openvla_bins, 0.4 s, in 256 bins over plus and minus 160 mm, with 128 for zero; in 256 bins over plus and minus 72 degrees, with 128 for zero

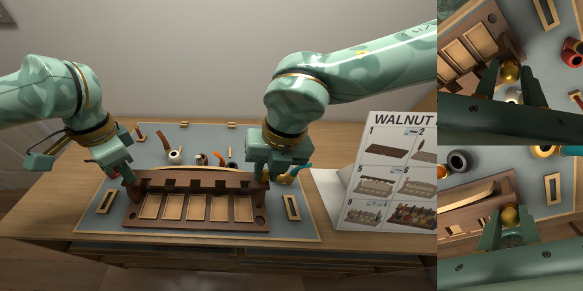R 107 68 368, 0 68 73, 100 6 -6, 25. L -218 63 379, 0 68 73, -70 -52 49, 32. Base. Camera 455, 0 -68 -73

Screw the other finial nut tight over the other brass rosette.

128 128 128 128 184 188 1 128 127 128 128 75 70 75 128 128 128
